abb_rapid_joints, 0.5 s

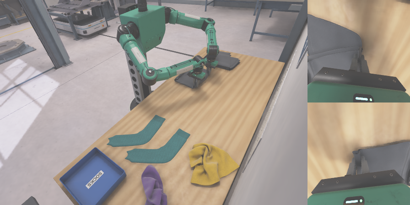R joints 61 22 -75 89 66 -93 -27, 585 -58 828, -5 1 -100, -100 0 5, 15. L joints 72 33 -90 92 77 -81 -30, 593 144 828, -4 0 -100, 100 0 -4, 8. Torso joints 651. Base. Camera 1081 -1056 1646, -53 53 -67, 77 63 -10
T_ROB_R: MoveAbsJ [61.2,21.9,-75.2,88.5,65.8,-92.8,-27.0], vmax, fine, tool0;
T_ROB_R: g_MoveTo 15.1;
T_ROB_L: MoveAbsJ [72.2,33.0,-90.5,92.1,76.5,-81.4,-30.0], vmax, fine, tool0;
T_ROB_L: g_MoveTo 8.1;
Set_torso [651.0];
Set_base [0.0,0.0,0.0];

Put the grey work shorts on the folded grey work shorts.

T_ROB_R: MoveAbsJ [64.6,23.5,-72.7,96.4,68.2,-98.7,-21.6], vmax, fine, tool0;
T_ROB_R: g_MoveTo 9.1;
T_ROB_L: MoveAbsJ [76.7,36.0,-88.3,100.3,78.7,-86.2,-25.6], vmax, fine, tool0;
T_ROB_L: g_MoveTo 4.3;
Set_torso [652.6];
Set_base [-0.1,0.0,0.0];
